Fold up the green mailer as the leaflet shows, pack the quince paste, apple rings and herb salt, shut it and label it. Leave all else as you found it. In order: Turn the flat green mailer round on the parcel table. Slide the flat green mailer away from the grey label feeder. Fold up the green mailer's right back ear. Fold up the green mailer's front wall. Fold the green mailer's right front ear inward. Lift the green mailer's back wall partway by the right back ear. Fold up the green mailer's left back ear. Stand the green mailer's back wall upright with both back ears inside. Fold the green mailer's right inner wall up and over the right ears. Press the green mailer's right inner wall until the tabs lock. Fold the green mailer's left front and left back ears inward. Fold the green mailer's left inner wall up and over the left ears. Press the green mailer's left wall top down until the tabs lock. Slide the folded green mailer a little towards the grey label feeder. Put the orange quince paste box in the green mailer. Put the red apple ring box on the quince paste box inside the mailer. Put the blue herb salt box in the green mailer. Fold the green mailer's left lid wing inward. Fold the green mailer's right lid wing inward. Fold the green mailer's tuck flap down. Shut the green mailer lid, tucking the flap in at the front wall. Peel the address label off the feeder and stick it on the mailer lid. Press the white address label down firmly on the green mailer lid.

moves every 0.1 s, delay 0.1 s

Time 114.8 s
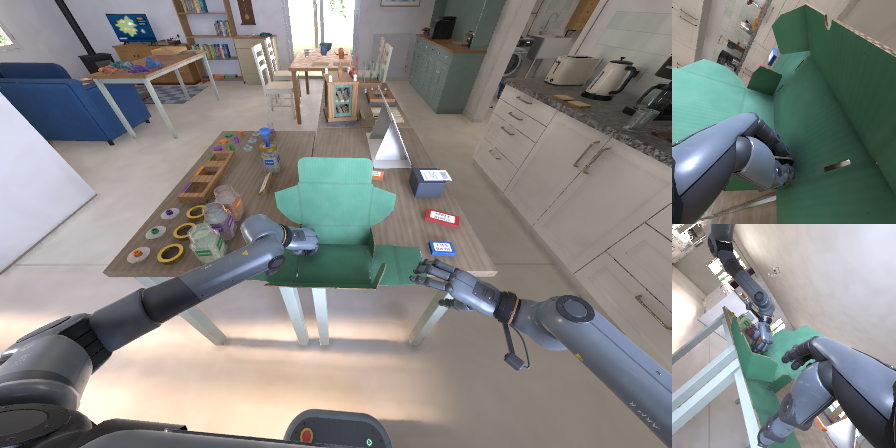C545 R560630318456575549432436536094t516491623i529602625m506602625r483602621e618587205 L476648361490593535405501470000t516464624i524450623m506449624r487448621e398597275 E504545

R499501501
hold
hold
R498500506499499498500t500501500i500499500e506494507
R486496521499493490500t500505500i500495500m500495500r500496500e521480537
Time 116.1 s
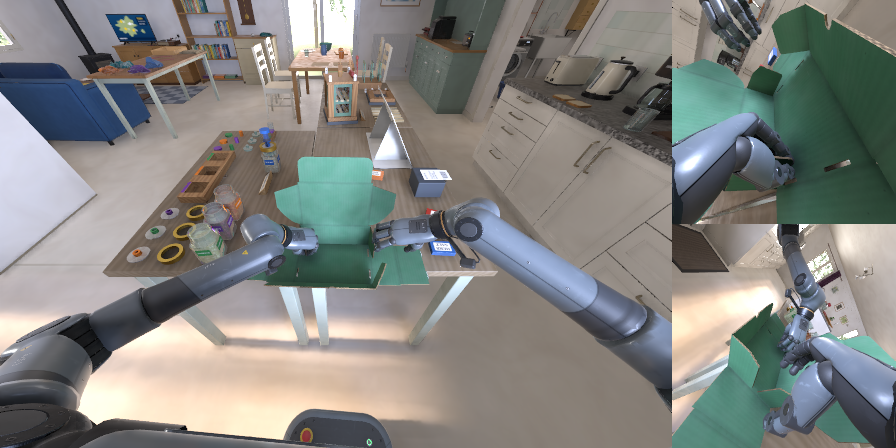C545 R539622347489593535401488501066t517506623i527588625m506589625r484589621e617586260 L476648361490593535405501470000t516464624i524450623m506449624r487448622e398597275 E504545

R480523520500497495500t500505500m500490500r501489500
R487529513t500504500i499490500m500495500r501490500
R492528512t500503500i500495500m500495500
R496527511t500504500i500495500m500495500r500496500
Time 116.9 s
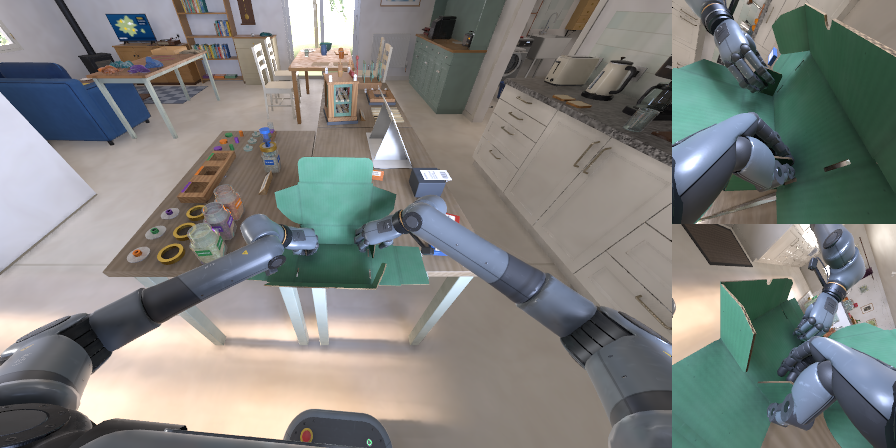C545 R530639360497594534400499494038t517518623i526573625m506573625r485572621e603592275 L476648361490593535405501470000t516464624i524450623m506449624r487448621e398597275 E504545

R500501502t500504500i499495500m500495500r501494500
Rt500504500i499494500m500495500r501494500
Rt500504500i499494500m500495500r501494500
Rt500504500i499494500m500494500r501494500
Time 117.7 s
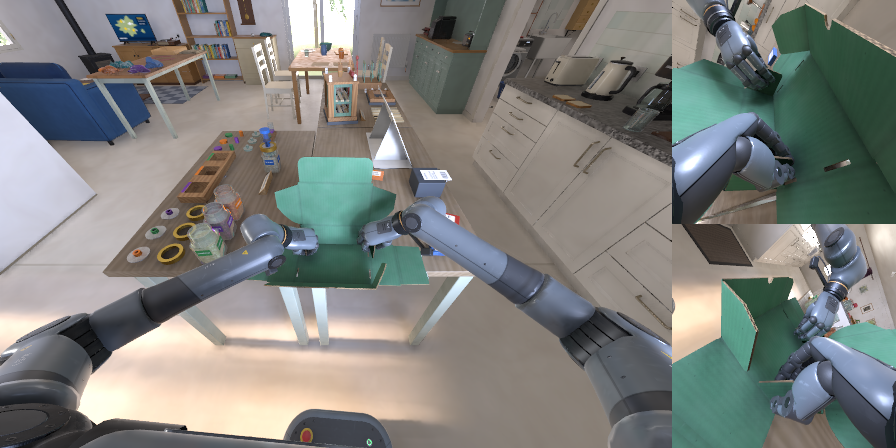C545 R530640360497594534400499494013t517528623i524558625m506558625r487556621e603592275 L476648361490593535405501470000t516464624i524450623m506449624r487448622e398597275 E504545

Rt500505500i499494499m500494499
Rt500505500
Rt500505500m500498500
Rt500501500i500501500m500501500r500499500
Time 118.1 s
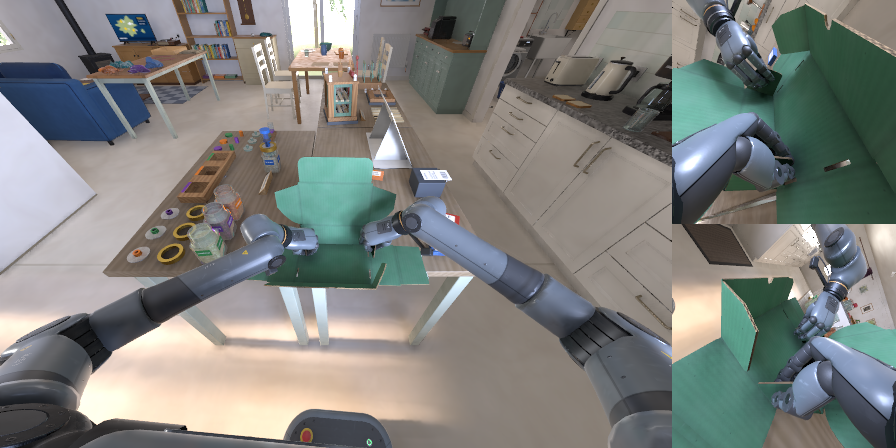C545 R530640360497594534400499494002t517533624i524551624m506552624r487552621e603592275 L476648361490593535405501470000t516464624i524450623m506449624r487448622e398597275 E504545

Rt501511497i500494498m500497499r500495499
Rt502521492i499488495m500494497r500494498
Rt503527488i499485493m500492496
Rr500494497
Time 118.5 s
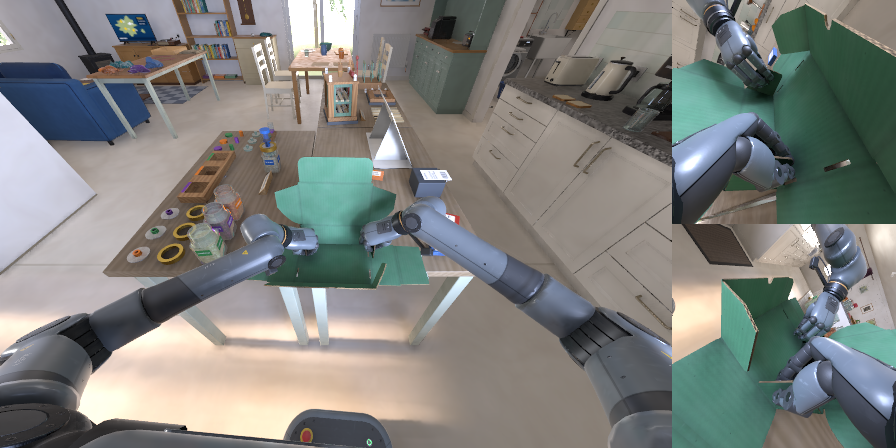C545 R530640360497594534400499494000t517536623i524550624m506551624r487551622e603592275 L476648361490593535405501470000t516464624i524450623m506449624r487448622e398597275 E504545

Rt504526489i499484493m500492496 L495512502
L495509502
L496507502t502489497i500504499m500503499r500502499
L496506502t500498500i500501500m500501500r500501500
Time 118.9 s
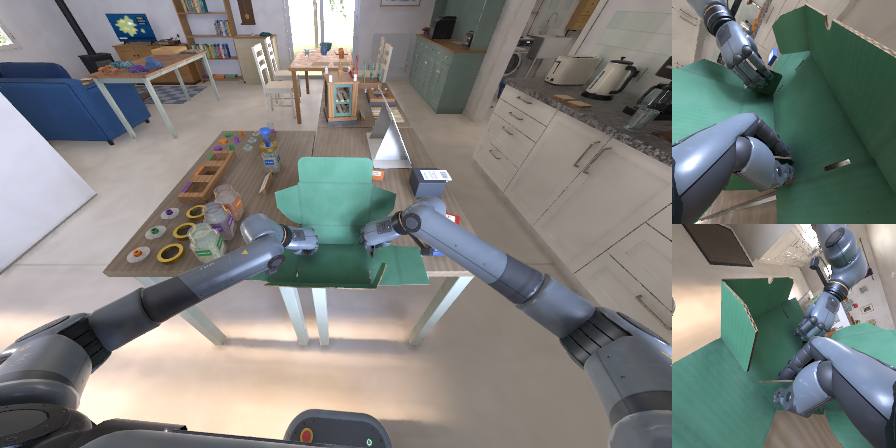C545 R530640360497594534400499494000t517537623i524550624m506551624r487551621e603592274 L476648361490593535405501470000t516463624i524449623m506449625r487448622e397596275 E504545

R500503501501500500500 Lt500501500i500500499m500499500r500499500
R500505499503500500500 Lt500501499i500499499r500499500
R501507497504500500500 Lt500502499i500498499m500498499r500498499
R501509495504500499500 Li500497500m500497499r500497500
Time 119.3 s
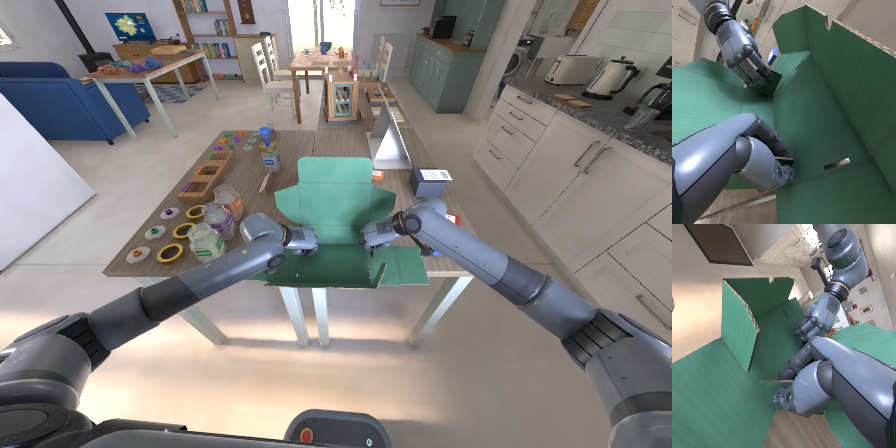C545 R530640360497593536400499494000t517537623i524550624m506551624r487551621e604593273 L476648361490593534405501469002t516466624i524448623m506448625r487447622e397596274 E504545

R500510496503501499500 Lt500505500i501492501m500491500r499492500
Lt501505500i501489502r499491500
R501506499 Lt501504500i501488503r499494499
Li501487503
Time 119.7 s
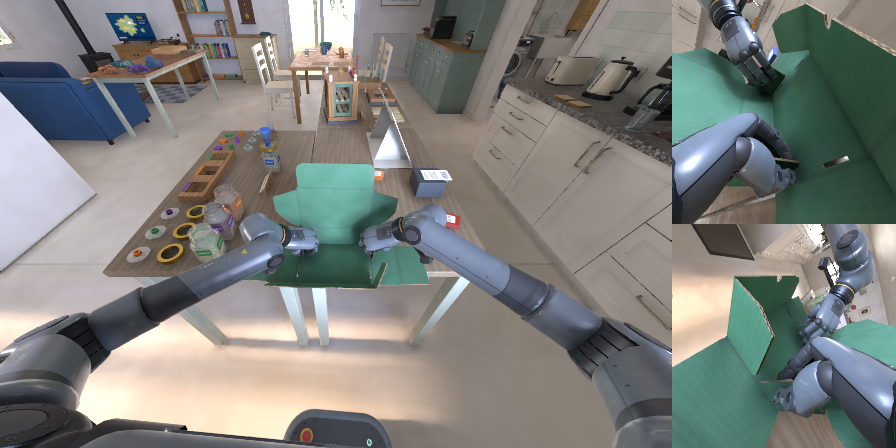C545 R530641358498591541400500494000t516536623i524550624m506550624r487550621e605594271 L475648361490593534405501469013t516471624i524444622m506439625r486438621e398596274 E504545

L501505501t501500500i501487504m500499500
R502505500 Li501486504
Lt500498500i501491503
R502505500500500500500 Lt500493499i500496501m500502499r500503500
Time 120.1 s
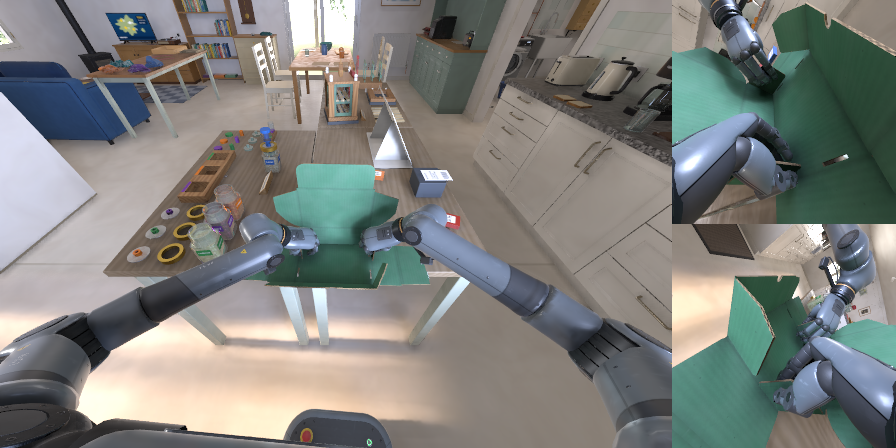C545 R530641358498591541400500494000t516536623i524550624m506550624r487550621e606594271 L475648361490593534405501469016t517472624i525441623m506438625r486437621e398596274 E504545

R501506499502500500500 Lt501490498i500499500m500503499r501506500
R501507498502500500500 Lt501490497i500499500m500503499
Li500499501
Lt500498499
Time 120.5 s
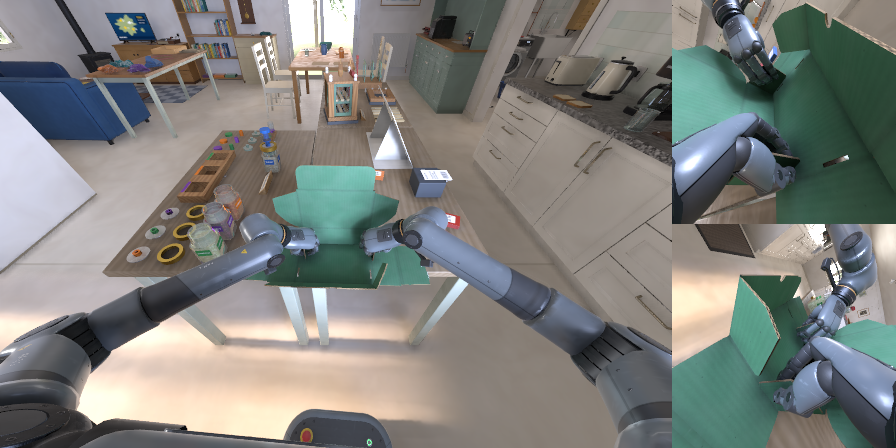C545 R530642358497590544400500494000t516536623i524550624m506550624r487550621e606594269 L476648361490593534405501469006t518464622i524443622m506440624r486442621e398596274 E504545

R500505500 L499505500t500499500
Lt500491497i500502499m500503499
Rr500496498 Lt502482493i499507497m500506498
Lt502481492i499509497
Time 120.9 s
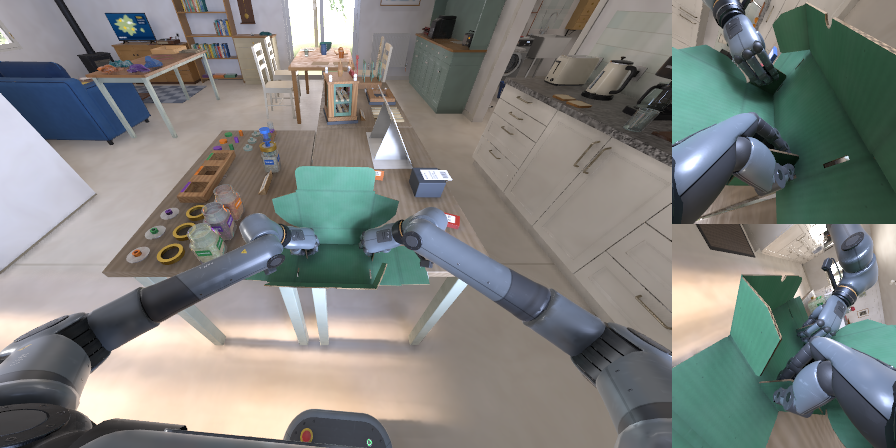C545 R530642358497590544400500494000t516536623i524550624m506550624r487550621e606594269 L476648361490593534405501469000t518460621i524443622m506443623r487443621e398596274 E504545

Li499510497m500505498r500502500
L499507500t502483493i499511496m500505498
L499509500m500506498r500502500
L499511500t503482492i499512496m500506498r500502500
L498512500
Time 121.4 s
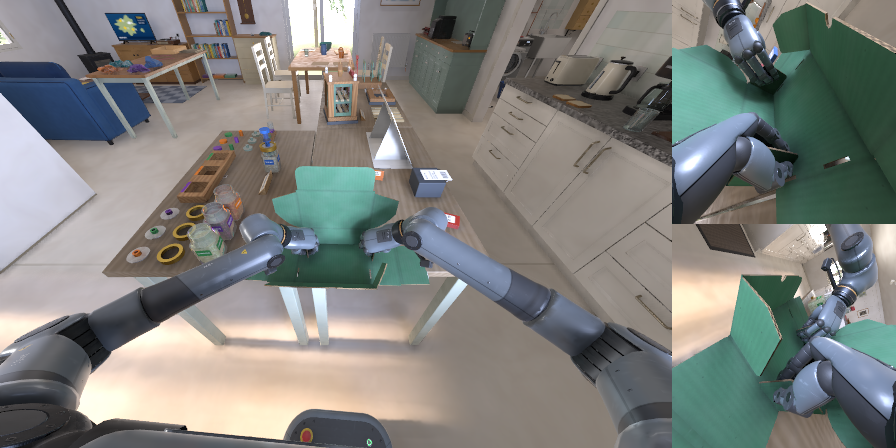C545 R530642358497590544400500494000t516536623i524550624m506550624r487550621e606595269 L476648361490593535405501469000t517458621i524444622m506444623r487445621e398596274 E504545

L498513500
Lt503481491i499510496r500504499
hold
Rt505526488i499484492r500497499 L497513500
Rt504523491i499486494m500494498
Rt502510497i500494498m500498499r500499500
Rt500499500i500501500m500501500r500500499
Rt500499500r500501500
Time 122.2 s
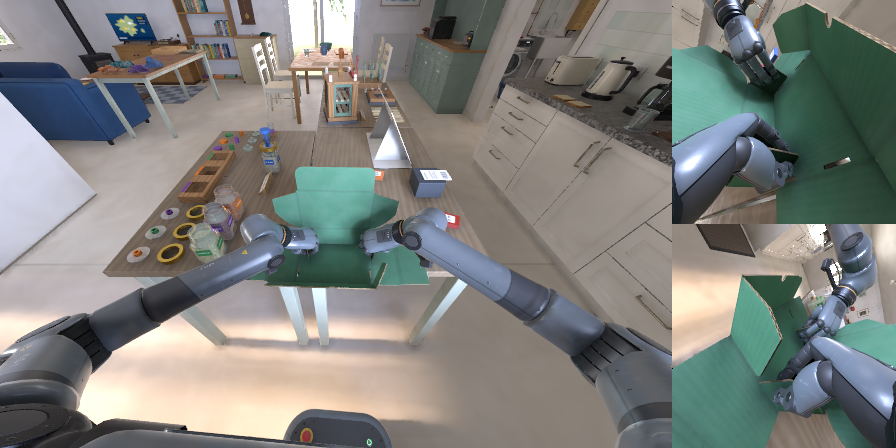C545 R530642358497590544400500494000t517536623i524550625m506551624r487550621e606595270 L476648362491593535405502469000t518459621i524445622m506445623r487446621e398597275 E504545

Rt500499500i500502500m500502500r500502500
R500503501t500499500i500502500m500502500r500502500
Rt500496500i501506500m500505500r500505500
Rt501492500i501512500m500510500r499511500
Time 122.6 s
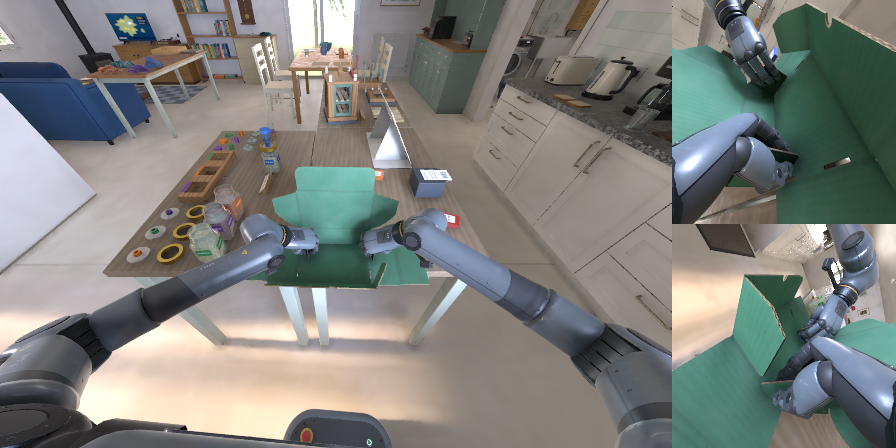C545 R530643358498590544400500494002t516534624i524552625m506553624r487553621e605595269 L476648361490593535405502469000t518459621i524445622m506445623r487447621e398596274 E504545

Rt501495500i501510500r499509500
Rt500499500r499507500
Rm500503500
R500494498t500496500i501506500m500507500r499507500
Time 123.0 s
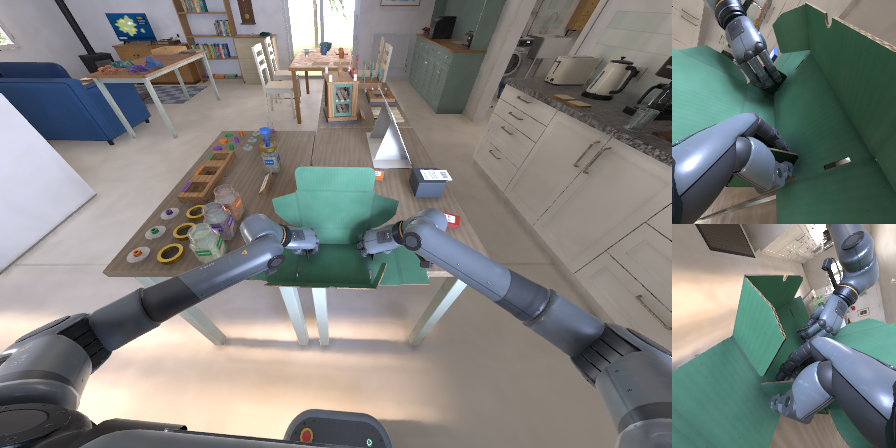C545 R530643358498590543400500494018t517528624i525563625m506563624r486563621e606595269 L476648361490593535405502469000t518459621i524445622m506445623r487447621e398596274 E504545

R501484493t500499500i500502500m500502500r500502500
R507474489t500495500i501506500m500506500r499506500
R514466486t500499500i500502500m500502500r500501500
R520465484500501502500t500493500i501507500m500507500r499507500
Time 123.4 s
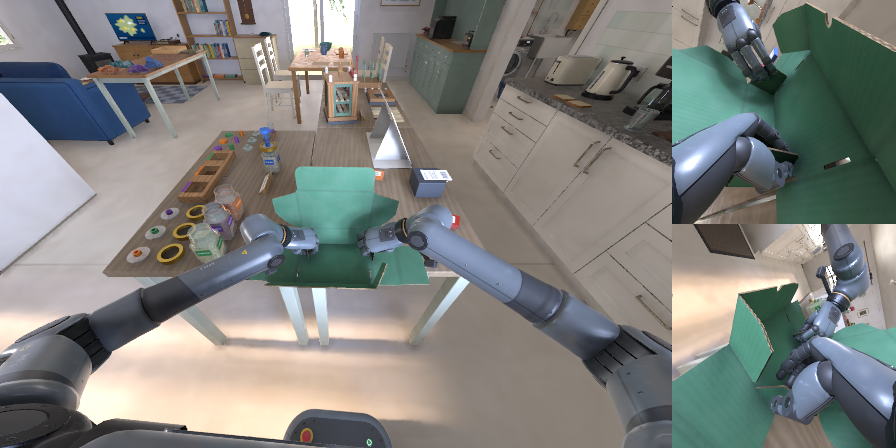C545 R532634353497590544400500494026t517525624i525568625m506568624r485569621e611590266 L476648361490593535405502469000t518459621i524445622m506445623r487447621e398596274 E504545

R523467483500502504500t500499500i500501500m500501500r500501500
R529479480498506510500t500494500i501505500m500506500r499506500
R535491477497511517500t500498500i500501500m500501500r500501500
R537498474497514522500t500493500i501506500m500506500r499506500
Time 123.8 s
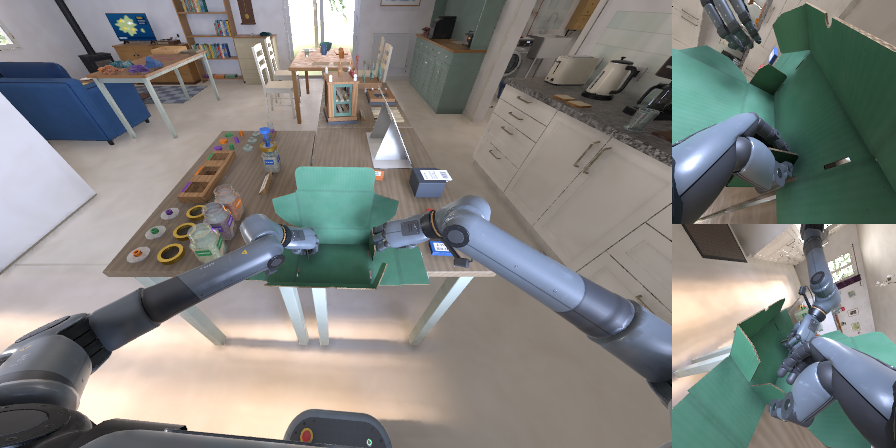C545 R543622344490590543401489501036t517521624i526573625m506573624r485574621e622584249 L476648361491593535405502470000t518459621i524445622m506445623r487447621e398596274 E504545

R536500472498514523500t500499500i500501500m500501500r500501500
R530508469498514524500t500494500i501506500m500506500r499506500
R521517466497515523500t500499500i500501500m500501500r500501500
R517521464497515523500t500494500i501506500m500506500r499506500
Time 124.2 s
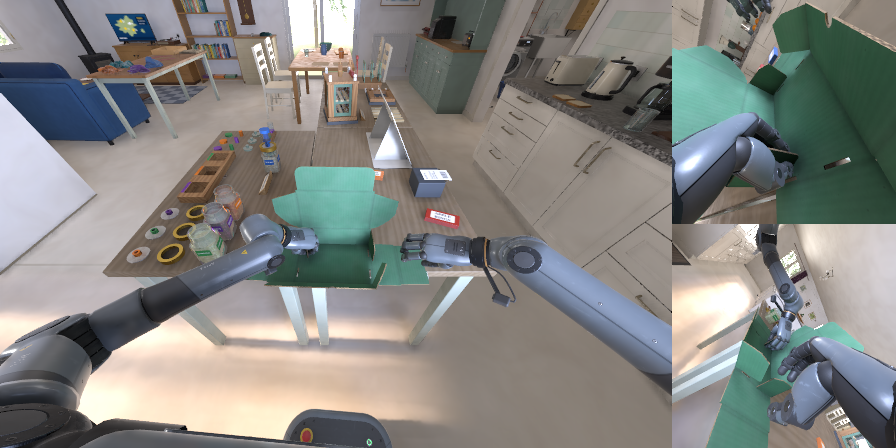C545 R556623331469584545412457521045t517516624i526578625m506578624r485578621e623585221 L476648361490593535405502469000t518459621i524445622m506445623r487447621e397596274 E504545

R516521464497514522500t500490500i501510500m500510500r499510500
R511515476498510515500t500485500i501515500m500515500r499515500
R504507492t500482500i502517500m500517500r499515500
Rt500485500i501513500m500514500r499512500
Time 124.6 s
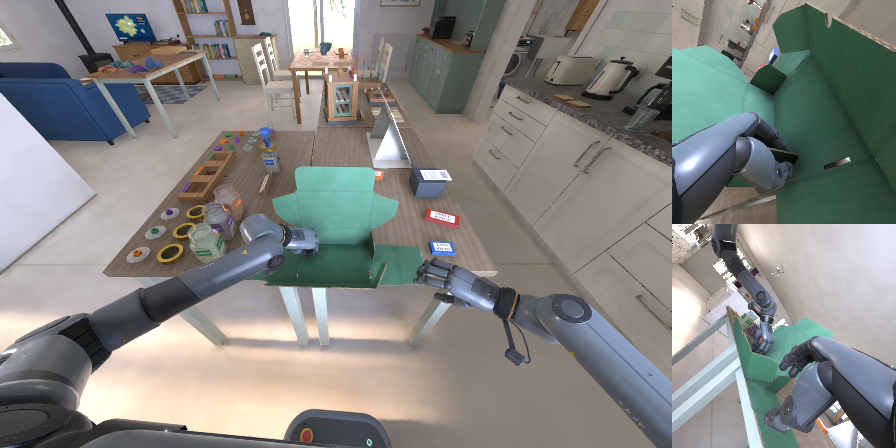C545 R560629318456575549432437536070t516504624i528591625m506591625r483591621e613593203 L476648362490593535405502469000t518459621i524445622m506445623r487447621e398597275 E504545

R500502503r499509500
R501503502t501498500m500502500r500503500
R507518499502500503500t501497499i500503499m500504500r500504500
R515537497504499507500t500499500i500502500m500502500r500502500
